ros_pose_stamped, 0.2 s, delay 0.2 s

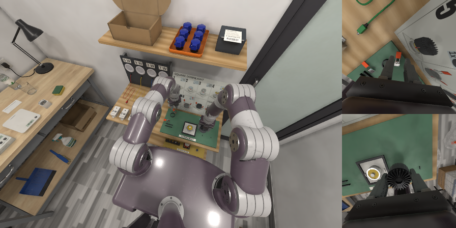R 435 -88 947, 1 0 -100, -5 -100 0, 59. L 561 175 911, 0 0 -100, 69 -72 0, 29. Base. Camera 8 20 1764, 49 16 -86, 31 -95 0
right_pose: {position: {x: 0.4345, y: -0.0884, z: 0.9470}, orientation: {x: 1.000, y: -0.024, z: 0.005, w: 0.002}}
right_gripper: {position: 0.0589}
left_pose: {position: {x: 0.5614, y: 0.1752, z: 0.9107}, orientation: {x: 0.928, y: 0.373, z: 0.001, w: 0.001}}
left_gripper: {position: 0.0295}
base: {forward: 0.0000, left: 0.0000, turn_left: 0.000}

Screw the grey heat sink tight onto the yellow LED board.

right_pose: {position: {x: 0.4338, y: 0.0000, z: 0.9387}, orientation: {x: 0.993, y: 0.114, z: 0.004, w: 0.002}}
right_gripper: {position: 0.0510}
left_pose: {position: {x: 0.5620, y: 0.1764, z: 0.9101}, orientation: {x: 0.928, y: 0.373, z: 0.000, w: 0.001}}
